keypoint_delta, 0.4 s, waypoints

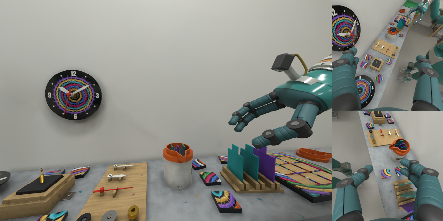R 170 53 228, -72 65 24, 13 -20 97, 63, tips 0 -42 146, 12 37 147, -12 38 147. L -359 -112 173, 72 58 38, 52 -8 -85, 126, tips 0 75 145, 12 -74 147, -12 -74 147. Base. Camera 237, 0 5 100, 100 0 0

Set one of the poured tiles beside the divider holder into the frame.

R487545508502500504502505495t500503500i500500499m500499500 L500500500 B500500500
